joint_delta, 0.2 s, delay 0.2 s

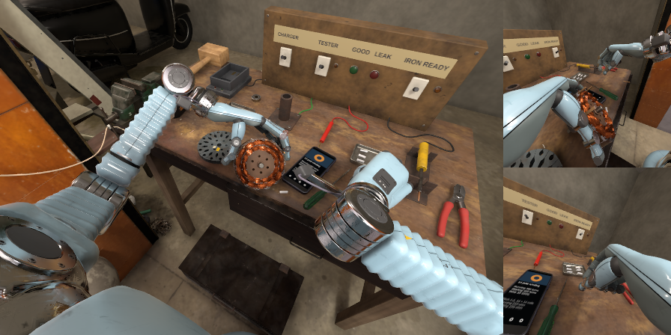R joints 54 30 -59 128 -12 -111 99, 538 -16 838, 34 22 -91, 88 -42 23, 0, tips 18 75 127, 17 104 127, 7 70 82, -9 63 71, -20 60 62. L joints 27 44 10 94 95 -92 -16, 487 210 824, -45 -37 -81, -66 75 3, 108, tips 16 -9 119, 25 -157 126, 6 -154 127, -11 -154 122, -28 -155 103. Torso joints 272. Camera 156 39 1224, 56 32 -76, 50 -87 0

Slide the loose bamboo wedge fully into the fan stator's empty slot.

R439390500462296456541500t498500500i500499500m500500500r500500500l501500500 L499491510501492491500500t500487506i499512504m500503501r500502501l500501502
